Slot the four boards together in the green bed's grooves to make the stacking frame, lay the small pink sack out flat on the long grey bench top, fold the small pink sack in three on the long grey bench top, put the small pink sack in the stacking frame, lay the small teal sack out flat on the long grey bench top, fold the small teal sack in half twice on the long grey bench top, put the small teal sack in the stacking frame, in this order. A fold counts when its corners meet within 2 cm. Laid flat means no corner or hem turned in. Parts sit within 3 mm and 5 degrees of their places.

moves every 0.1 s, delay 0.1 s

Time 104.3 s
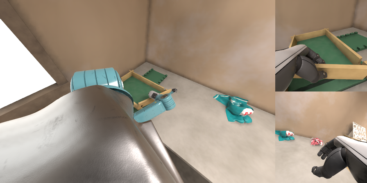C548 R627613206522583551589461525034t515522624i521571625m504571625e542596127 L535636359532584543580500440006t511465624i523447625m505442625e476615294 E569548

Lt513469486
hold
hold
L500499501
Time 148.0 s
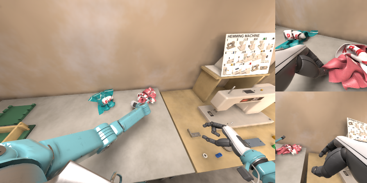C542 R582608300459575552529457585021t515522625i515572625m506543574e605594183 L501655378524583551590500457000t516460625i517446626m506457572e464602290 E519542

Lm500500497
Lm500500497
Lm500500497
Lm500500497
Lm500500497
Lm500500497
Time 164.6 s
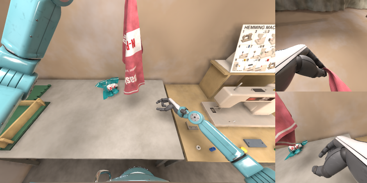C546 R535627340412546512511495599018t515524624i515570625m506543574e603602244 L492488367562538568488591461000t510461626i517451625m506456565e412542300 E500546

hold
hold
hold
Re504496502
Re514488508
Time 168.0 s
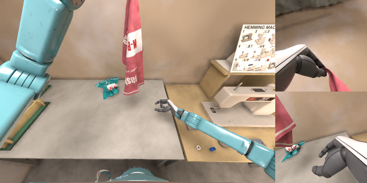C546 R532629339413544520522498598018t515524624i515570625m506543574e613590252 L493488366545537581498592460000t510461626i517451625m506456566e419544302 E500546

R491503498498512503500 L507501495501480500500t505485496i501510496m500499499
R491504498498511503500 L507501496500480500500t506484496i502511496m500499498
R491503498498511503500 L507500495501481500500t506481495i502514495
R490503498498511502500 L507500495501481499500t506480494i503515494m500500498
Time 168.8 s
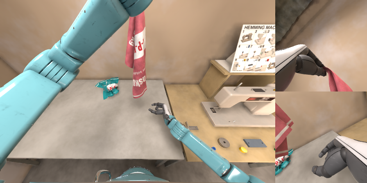C546 R525631339420538547553506585018t515524624i515570625m506543574e593608238 L497488362496534594520592467000t510459626i517449625m506455563e444537306 E500546

R490503498498511502500e469512487 L507501496501481499500t505488497m500501502e523471494
R491503498498511502500e470509488 L506500497501482500500t505487497e523473492
R491503498499510502500e471508489 L505500498500483500500t505486496i501511496e524477491
R492503498499509502500e476506492 L505500498500485499500t505485495i501512495m500500499e523480490
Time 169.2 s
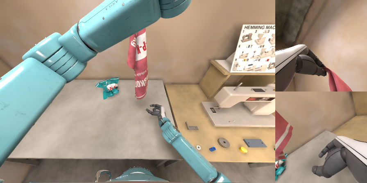C546 R521632338427537558565511575018t515524624i515570625m506543574e581613232 L499488361471533590529593476000t511459626i518449626m506456565e454526303 E500546

R494502498499507502500e483504496 L504500498500488499500t505483495i501513495e520483490
R495501499499506502500e489502499 L504500498500490500500t505485496m500499498e517487492
R496501500499505501500e492501501 L503500499500492500500t506488497i502509497m500499500e514491493
R496501500 L502500500500495500500m500500501
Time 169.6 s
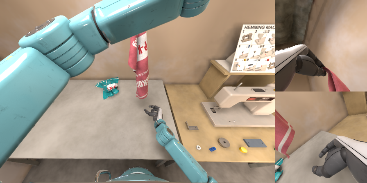C546 R519633338433536565573514567018t515524624i515570625m506543574e573615230 L500488360454532583533593482000t510459626i517449625m506456564e463519299 E500546

R498501499500501500500 L501500500500497500500e505494496
Lt505488497m500501502
hold
hold
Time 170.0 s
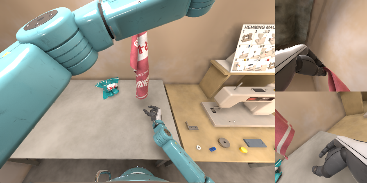C546 R518633338435536567575514565018t515524624i515570625m506543574e571615230 L500488359449532580534593485000t511459626i518449626m506456565e466517298 E500546

hold
hold
hold
hold
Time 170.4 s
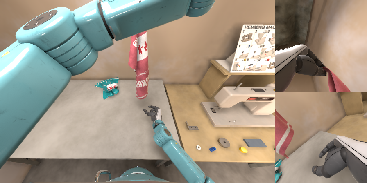C546 R518633338435536567575514565018t515524624i515570625m506543574e571615230 L500488359449532580534593484000t511459626i518449626m506456566e466517298 E500546

hold
hold
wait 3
R496499504499501500500
R491497508498503501500
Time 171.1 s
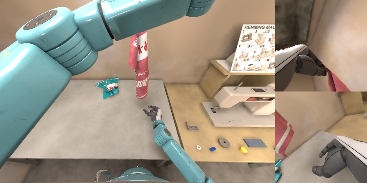C546 R518633338435536567575514565018t515524624i515570625m506543574e571615230 L500488359450532580534593484000t511459626i518449626m506456566e466517298 E500546

R484494513498504501500e481500516
R480492517498505500500e482499525
R478491520497506500500e477498528
R477491520497506500500e472497525
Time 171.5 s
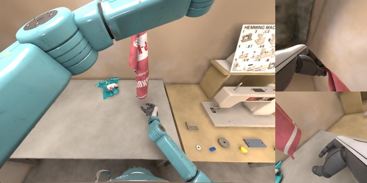C546 R512631343438537569578517560018t515524624i515570625m506543574e565615237 L500488360449532580534593484000t511459626i518449626m506456566e466517298 E500546

R478490519497505500500e472495522
R482489516498504500500e480494522
R487487512498503500500e492494522
R492486509e501494521
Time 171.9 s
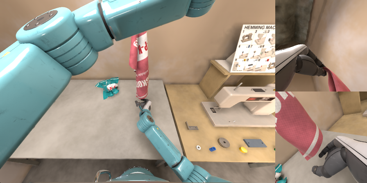C546 R503627351444540572582519554018t515524624i515570625m506543574e554613247 L500488360449532580535593484000t511459626i518449626m506456566e466517298 E500546

R495485507e505495519
R496485505e503496514
R498488504
R498493502
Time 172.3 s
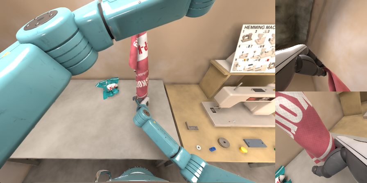C546 R501621354445540573583520552018t515524624i515570625m506543574e554611255 L500488360450532580534593484000t511459626i518449626m506456566e466517298 E500546

R499497501
hold
hold
hold
hold
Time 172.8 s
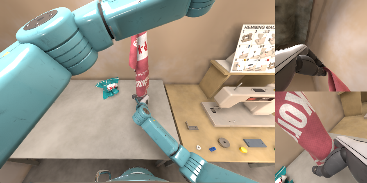C546 R500619355445541573583520552018t515524624i515570625m506543574e554611255 L500488360450532580534593484000t511459626i518449626m506456566e466517298 E500546

Rt500502500i500498500
Rt500504500i500496500
Rt500504500
Rt500504500i500496500
Rt500503500i500496500
Rt500503500i500496500
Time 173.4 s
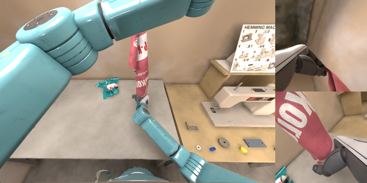C546 R500619355445540573583520552012t515528624i516566625m506543574e554611255 L500488360450532580534593484000t511459626i518449626m506456566e466517298 E500546

Rt500503500i500496500
Rt500503500i500496500
Rt500503500i500496500
Rt500503500i500495500
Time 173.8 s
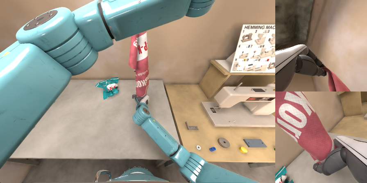C546 R500619355445540573583520552006t515531624i516561625m506543574e554611255 L500488360450532580534593484000t511459626i518449626m506456566e466517298 E500546

Rt499503500i500495500
Rt499504500i500495500
Ri501495500
Rt500504500i501495500
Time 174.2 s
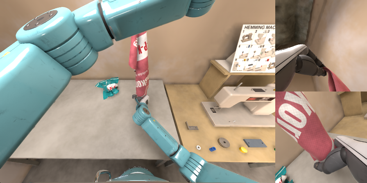C546 R500619355445540573583520552000t515535624i516557626m506543574e554611255 L500488360450532580534593484000t511459626i518449626m506456566e466517298 E500546

Rt501504500i501495499
Rt500504500i500495499
Rt500504500i500495499
Rt500505500
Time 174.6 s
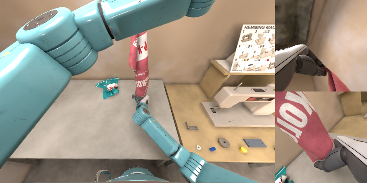C546 R500619355445540573583520552000t515537625i517553626m506543574e554611255 L500488360450532580534593484000t511459626i518449626m506456566e466517298 E500546

Rt500506500i501494499
Rt501507498i501493498
Rt501512496i502488496m500500497
Rt502515494i503484494
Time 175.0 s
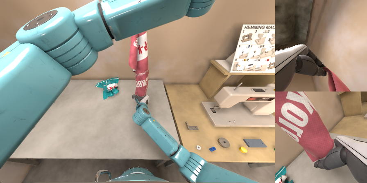C546 R500619355445540573583520552000t514538626i516553626m506543574e554611255 L500488360450532580534593484000t511459626i518449626m506456566e466517298 E500546

Rm500500497
Rm500500497
Rm500500497
Rm500500497
